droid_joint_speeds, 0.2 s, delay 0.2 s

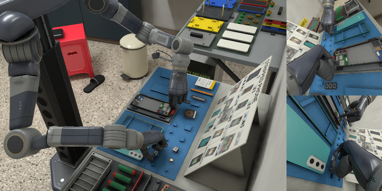R joints 58 46 -77 85 76 -59 -79, 537 -167 -1, 41 2 -91, 10 99 7, 5, tips 17 32 106, 18 60 108, 6 43 73, -10 40 65, -22 39 59. L joints 37 47 -65 84 72 -74 -38, 493 63 30, -6 -9 -99, -34 94 -6, 0, tips 21 -44 80, 17 -47 124, 6 -43 74, -10 -40 66, -22 -39 60. Torso joints 587. Base. Camera 798 -706 834, -36 64 -67, 89 46 -5

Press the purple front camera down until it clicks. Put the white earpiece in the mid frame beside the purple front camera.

[0.00, 0.00, 0.00, 0.00, 0.00, 0.00, 0.00, 0.97, 0.000, 0.000, 0.000, -0.002, 0.006, 0.003, 0.000, 0.000, -0.008, 0.000, 0.000, -0.009, 0.000, 0.004, -0.006, 0.00, 0.00, 0.00, 0.00, 0.00, 0.00, 0.00, 1.00, 0.000, 0.000, 0.000, 0.000, 0.000, 0.000, 0.000, 0.000, 0.000, 0.000, 0.000, 0.000, 0.000, 0.000, 0.000, 0.000, 0.000, 0.000, 0.00]
